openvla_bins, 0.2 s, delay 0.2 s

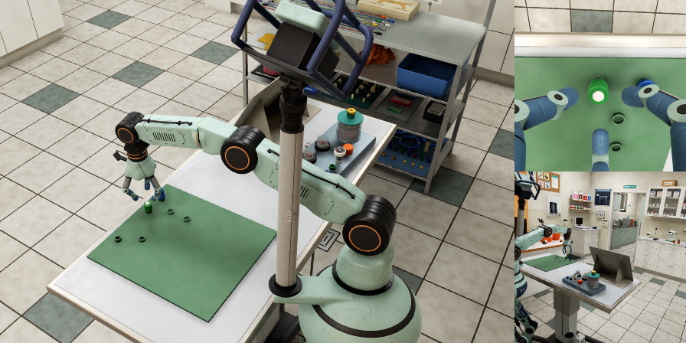R -351 68 1691, 1 76 65, 87 -33 37, 48, tips 0 -32 146, 28 16 147, -27 16 146. Base. Camera 1225, 0 -76 -64

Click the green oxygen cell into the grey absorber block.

129 139 136 128 128 128 74 128 126 128 129 129 128 126 129 128 128 128 128
